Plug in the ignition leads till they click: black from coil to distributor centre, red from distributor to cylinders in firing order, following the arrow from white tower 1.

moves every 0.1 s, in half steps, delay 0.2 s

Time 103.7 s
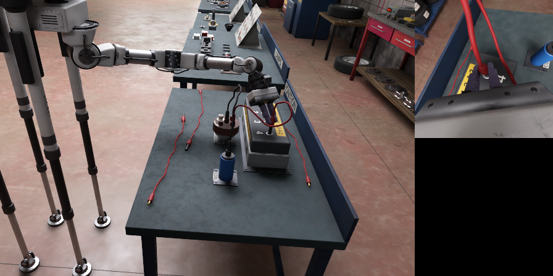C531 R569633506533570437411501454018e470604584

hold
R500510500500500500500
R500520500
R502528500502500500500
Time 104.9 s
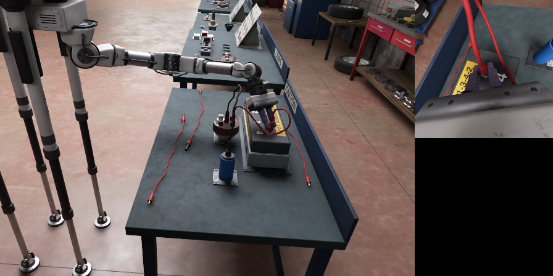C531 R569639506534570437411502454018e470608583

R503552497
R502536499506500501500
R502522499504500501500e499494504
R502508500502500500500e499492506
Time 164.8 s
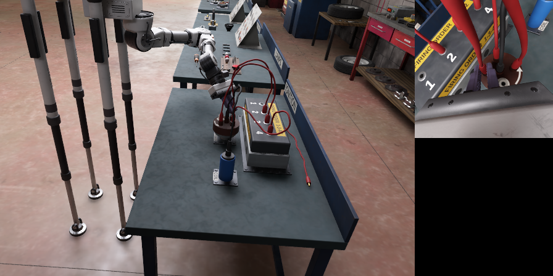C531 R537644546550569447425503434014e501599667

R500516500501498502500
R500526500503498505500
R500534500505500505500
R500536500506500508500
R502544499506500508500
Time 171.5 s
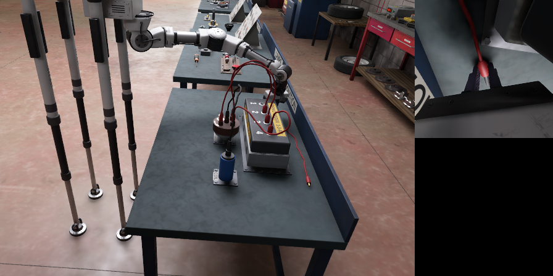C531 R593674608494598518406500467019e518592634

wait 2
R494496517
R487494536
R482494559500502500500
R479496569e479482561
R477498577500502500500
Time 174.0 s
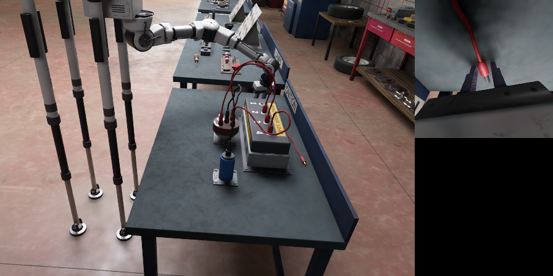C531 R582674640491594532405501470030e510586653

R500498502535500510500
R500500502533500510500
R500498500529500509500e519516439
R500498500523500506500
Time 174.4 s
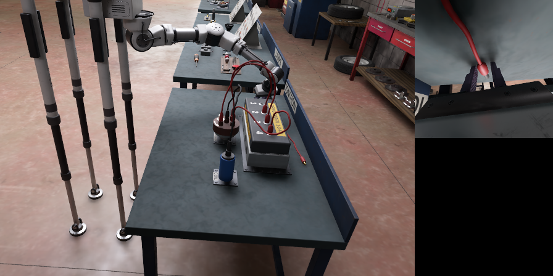C531 R582674640484583554404501470030e516589641

R500498500516500504500
R498500501508500502500
R500500500504500501500
hold
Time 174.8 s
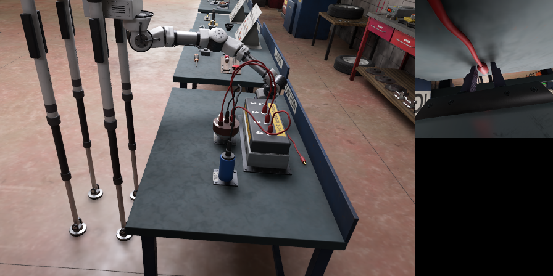C531 R582673640480571567404501470030e519592631

hold
R502500500500500500470
hold
R502500500
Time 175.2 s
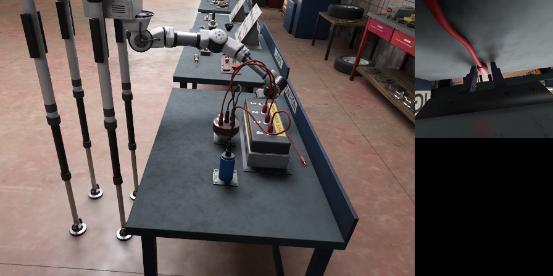C531 R582673640480570568404501470030e519593630

hold
hold
hold
hold
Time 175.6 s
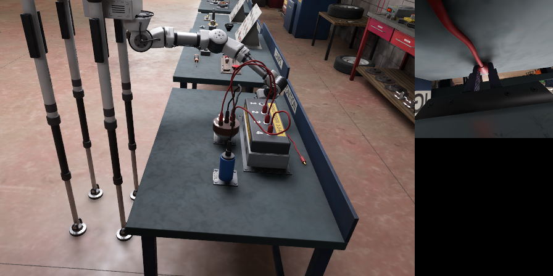C531 R582673640480570568404501470018e519593630

hold
R500478502498500500500
R500452502496500499500
R496424507490500498500
R491410510481502495500e479416561
R488398518473502493500
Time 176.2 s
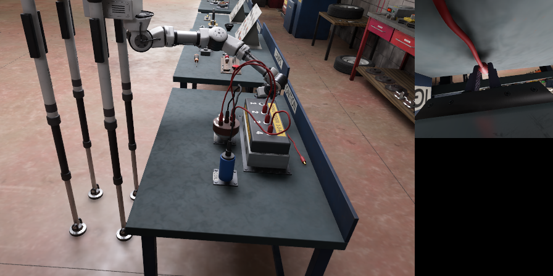C531 R582669640480571567404501471018e518589632

R485394519467504492500
R485394521463504491500
R487394521463504491500e439426576
R487394521463502491500e439436565
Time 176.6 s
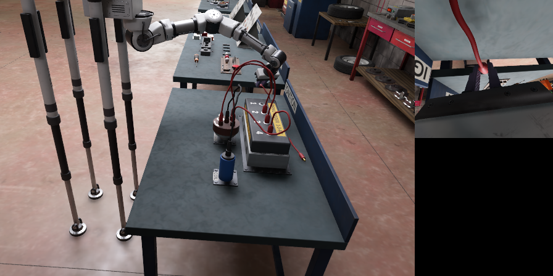C531 R580649643485582555404501472018e512572647

R485394519463502491500
R483394519463504491500e441478566
R481392518463504491500
R476394515463504493500
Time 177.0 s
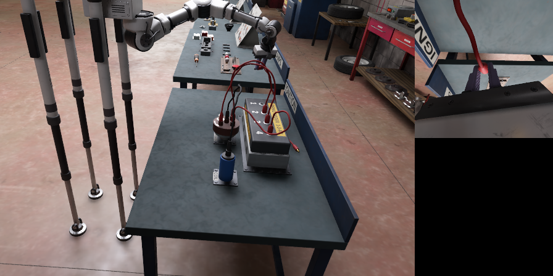C531 R577627647492595531403501474018e499559662

R469392509463506493500e445476540
R461396501463506493500e441478539
R452398493461508493500e444482538
R442404484462508495500e439490539
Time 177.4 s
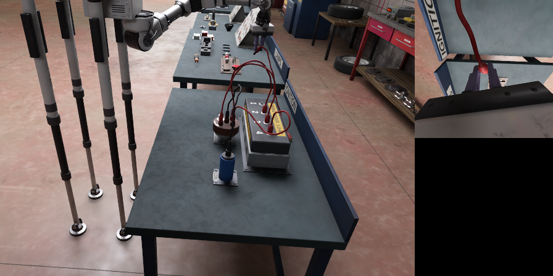C531 R572604650499600506403500478018e487555673

R432412475462510495500e439496539
R422424465466510496500e435502540
R414436455468512496500e437506538
R408448447469512499500e440512537
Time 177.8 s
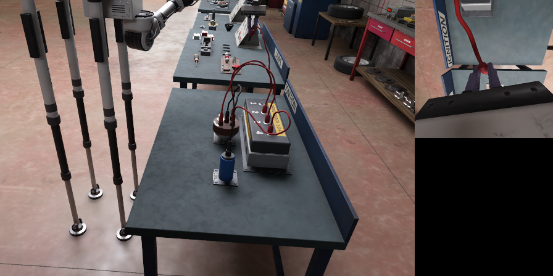C531 R560584647504598479401500483018e474552681

R405456442471512499500e443518533
R406462438473514500500e450522529
R407466434473516500500e455524526
R406470430475518502500e464524522
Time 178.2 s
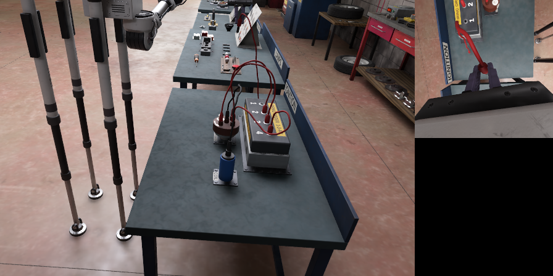C531 R542572637504591459400501491018e461553688

R407476426477518503500e471526520
R410482421479518503500
R417492416479518503500e511556515
R442512410479516503500
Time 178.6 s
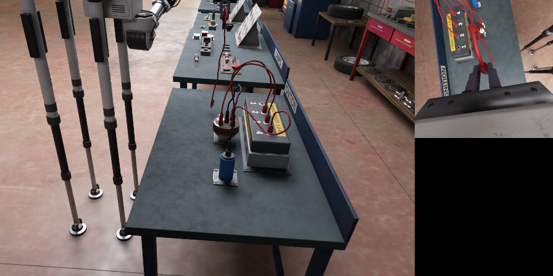C531 R523566622499583444400501503018e453558693

R473534407481512504500
R514554415487502503500e545534494
R550566430491494502500e548524489
R575574446494488501500e546520487
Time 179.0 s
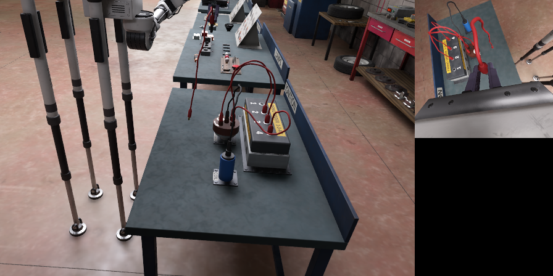C531 R510567604491574433401501514018e457568695

R585574457496486501500e547518485
R589574464498484500500e548514481
R592572467500482500500e548512479
R594574469500482498500e549516477
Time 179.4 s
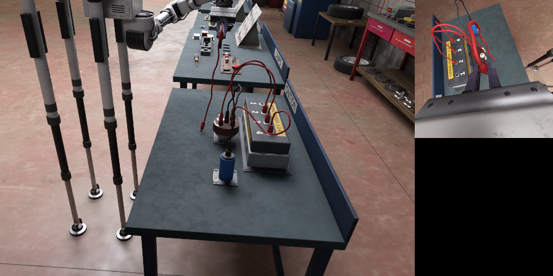C531 R523581592494571429400500508018e466572692

R596574470500482498500e552516473
R594574469500482498500e552518471
R593574471500482500500e553518468
R593574471500484500500e551522467
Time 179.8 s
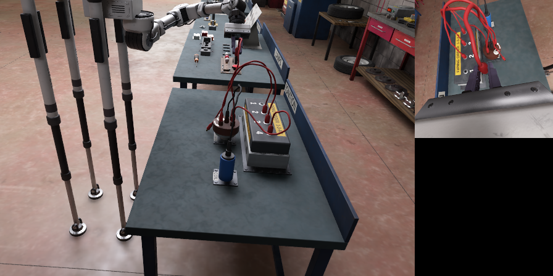C531 R542595586503570429400501497018e476575688

R591574471500484498500e552522463
R584572469500484498500e551522461
R572572468502486499500e544522463
R549568467502490500500e537522468
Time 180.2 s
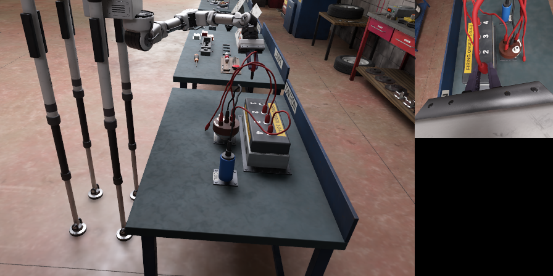C531 R560610580511570430401501486018e487579681

R529562466e526524476
R515552471e519518482
R507538479e514516491
R502520490e505510495
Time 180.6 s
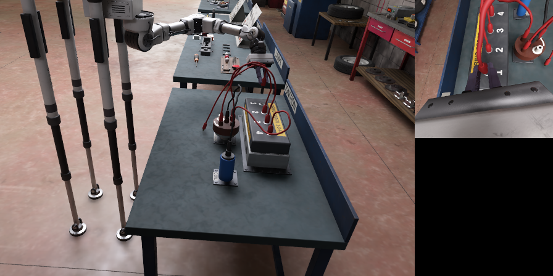C531 R571623574515571431402501479018e495584674

Re500504500
hold
hold
R500512500
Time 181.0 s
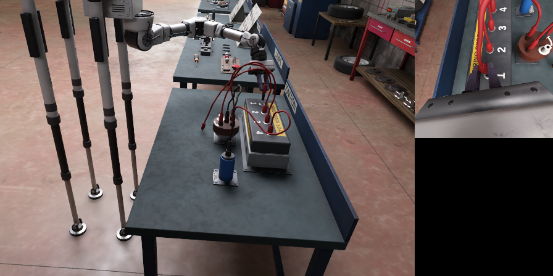C531 R572628571516571431402501479018e497586672

R500526500
R500530500
R500522502
R500516502
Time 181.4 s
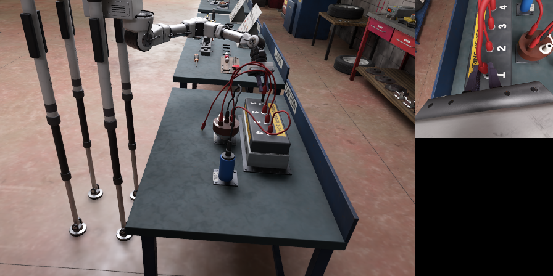C531 R572631571515571431402501479018e497588672

R500514500
R500512498
hold
hold
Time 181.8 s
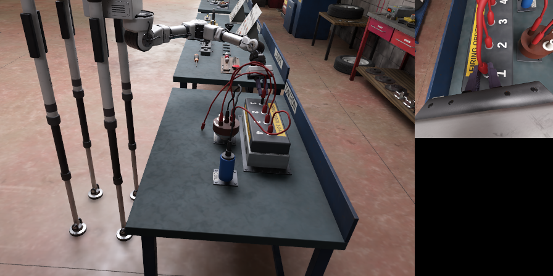C531 R572635571516571431402501479018e497590673

hold
R500508500e500500500
R500520500e500502500
R500526500500500500500e503510497
R502530499502500500500e503508497
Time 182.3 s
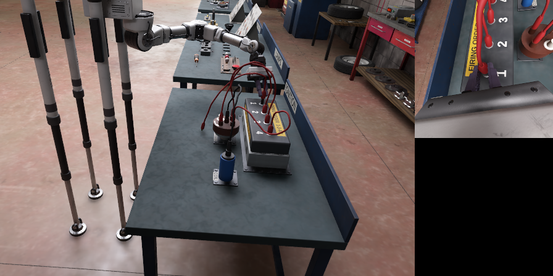C531 R572636571515571431402501479018e497591672

R502538499505500503500e506510493
R503542497e509514490
R503548497505500503500e509512490
R503558497507500504500
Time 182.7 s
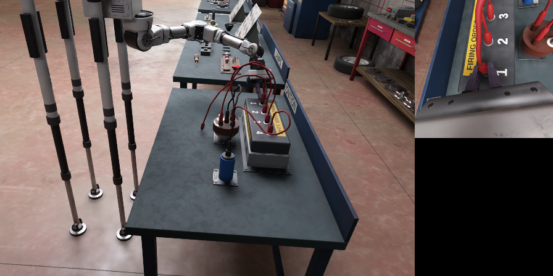C531 R572639571515571431402501479018e497592672

R503566497
R503564497
R503556497507498504500
R503546497
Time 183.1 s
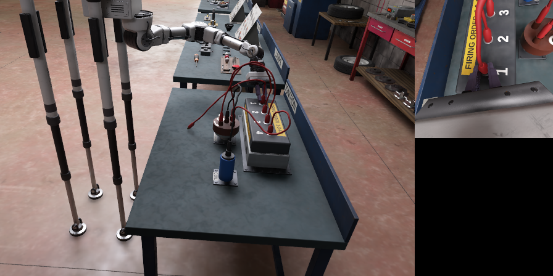C531 R572642571515571431402500479018e497593672

R503534497506500501500
R502520499504500501500
R502508499502500500500
R500498500500500498500
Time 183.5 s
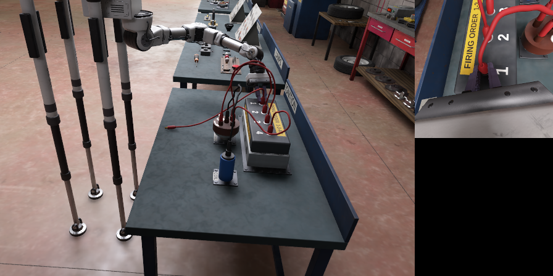C531 R572643571515571431402501479018e497594672

R500496500
hold
hold
R502496500498500500510
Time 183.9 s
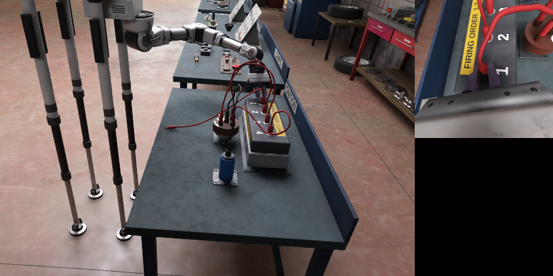C531 R572643571516571431402501479018e497594672

hold
hold
hold
hold
hold
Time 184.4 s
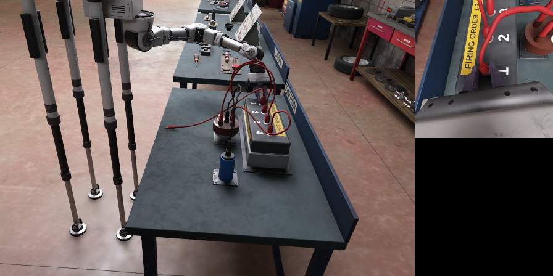C531 R572642571516571431402501479028e497595672

R496492507e494488507
R492476523
R487456544502498500500
R481440561504496501500
